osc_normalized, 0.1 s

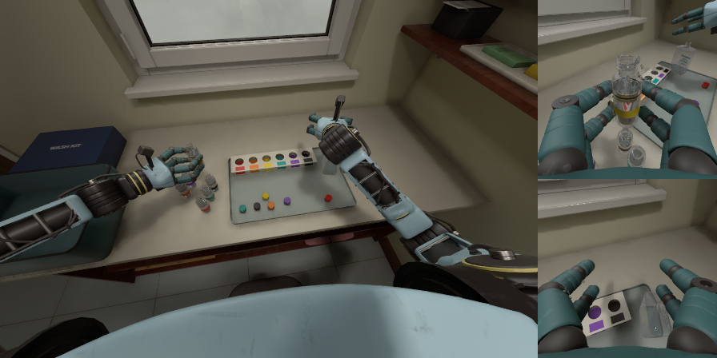R 568 -266 219, 85 -28 -44, -31 -95 1, 76, tips 19 -46 131, 19 46 131, -19 46 131, -19 -46 131. L 494 156 197, 62 -74 -26, -76 -65 1, 25, tips 18 20 130, 19 -21 131, -19 -21 130, -19 21 131. Base. Head -8 56. Camera 124 -10 603, 55 -8 -83, -14 -99 0

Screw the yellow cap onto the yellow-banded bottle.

[-0.003, 0.009, 0.004, -0.005, 0.001, 0.000, -0.37, 0.000, 0.000, 0.000, 0.000, 0.000, 0.000, 0.000, 0.000, 0.000, 0.000, 0.000, 0.000, -0.002, 0.009, 0.001, -0.005, 0.001, 0.000, 0.81, 0.000, 0.000, 0.000, 0.000, 0.000, 0.000, 0.000, 0.000, 0.000, 0.000, 0.000, 0.000, 0.060, 0.077, -0.001, 0.000, 0.000]
